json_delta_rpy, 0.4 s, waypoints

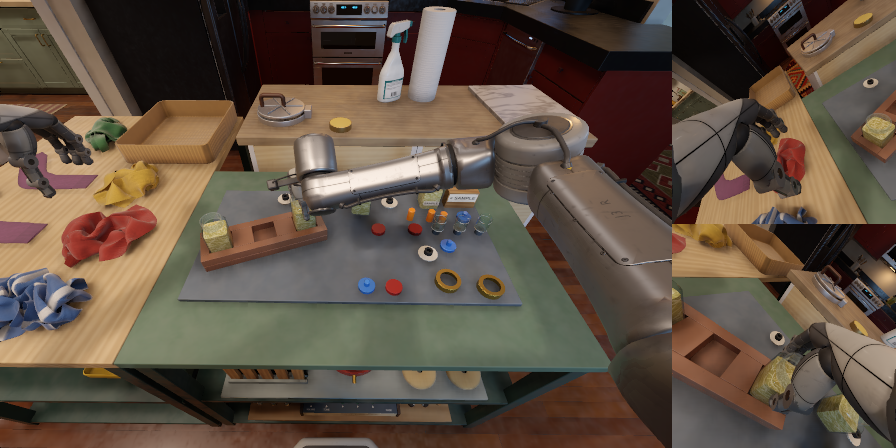R 673 93 107, -2 0 -100, 94 34 -2, 53, tips 13 15 134, 25 84 135, 7 84 136, -11 85 132. L 545 482 306, 0 1 -100, -100 -10 0, 78, tips 11 -4 134, 25 -97 136, 7 -98 135, -11 -98 131. Base. Head 0 46. Camera 137 3 599, 69 0 -72, 0 -100 0

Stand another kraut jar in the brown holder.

{"right": {"position": {"x": 0.1, "y": -0.8, "z": -9.2}, "rotation": {"roll": 0.0, "pitch": -0.1, "yaw": 0.0}, "grip": 0.36, "thumb": {"thumb_x": 1.1, "thumb_y": 22.4, "thumb_z": -3.7}, "index": {"index_x": -0.9, "index_y": -12.2, "index_z": -2.0}, "middle": {"middle_x": -0.1, "middle_y": -6.3, "middle_z": -1.2}, "ring": {"ring_x": 0.0, "ring_y": -2.6, "ring_z": -0.2}}, "left": {"position": {"x": -0.5, "y": 0.0, "z": 0.3}, "thumb": {"thumb_x": 0.5, "thumb_y": -0.6, "thumb_z": 0.0}, "index": {"index_x": 0.0, "index_y": -0.1, "index_z": 0.0}, "middle": {"middle_x": 0.0, "middle_y": -0.1, "middle_z": 0.0}, "ring": {"ring_x": 0.0, "ring_y": -0.1, "ring_z": 0.0}}, "base": {"forward": 0.0, "left": 0.2, "turn_left": 0.0}}
